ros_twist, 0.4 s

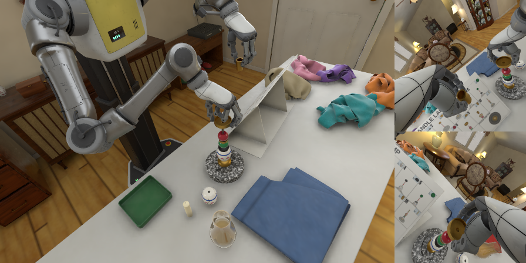R 615 -125 1044, 0 0 -100, 99 10 0, 52, tips 13 16 134, 26 84 135, 7 85 135, -12 47 60. L 585 84 1145, 0 0 -100, -96 30 0, 20, tips 16 -33 134, 26 -71 135, 7 -68 135, -11 -47 60. Camera 848 -564 1492, -44 56 -70, 85 51 -12

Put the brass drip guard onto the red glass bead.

right_twist: {linear: {x: -0.003, y: -0.002, z: -0.007}, angular: {x: -0.02, y: -0.01, z: 0.00}}
right_gripper: {position: 0.038}
right_thumb: {thumb_x: 0.000, thumb_y: 0.000, thumb_z: 0.000}
right_index: {index_x: 0.000, index_y: 0.000, index_z: 0.000}
right_middle: {middle_x: 0.000, middle_y: 0.000, middle_z: 0.000}
right_ring: {ring_x: 0.000, ring_y: 0.000, ring_z: 0.000}
left_twist: {linear: {x: 0.000, y: 0.000, z: 0.000}, angular: {x: 0.00, y: 0.00, z: 0.00}}
left_gripper: {position: 0.006}
left_thumb: {thumb_x: 0.000, thumb_y: 0.000, thumb_z: 0.000}
left_index: {index_x: 0.000, index_y: 0.000, index_z: 0.000}
left_middle: {middle_x: 0.000, middle_y: 0.000, middle_z: 0.000}
left_ring: {ring_x: 0.000, ring_y: 0.000, ring_z: 0.000}
